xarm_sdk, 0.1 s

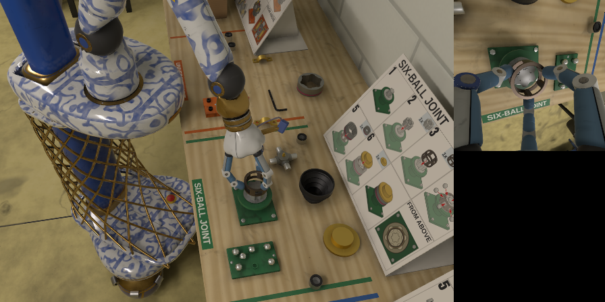R 534 -81 101, 37 -12 -92, 13 -97 19, 48, tips 0 -34 146, 26 15 146, -29 16 146. Base. Camera 751 -594 867, -32 56 -77, 87 49 0
arm.set_servo_cartesian([533.9, -80.6, 100.9, 168.6, -20.1, 11.8])
arm.set_gripper_position(289)
arm.move_thumb(0.0, -34.3, 146.1)
arm.move_index(25.5, 14.5, 145.9)
arm.move_middle(-28.9, 15.6, 145.9)
base.move(0.0, 0.0, 0.0)

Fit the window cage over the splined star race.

arm.set_servo_cartesian([533.6, -79.7, 92.7, 168.5, -20.5, 11.9])
arm.set_gripper_position(202)
arm.move_thumb(0.0, -20.4, 141.8)
arm.move_index(17.5, 7.5, 141.9)
arm.move_middle(-14.8, 1.9, 139.9)
base.move(0.2, 0.0, 0.0)
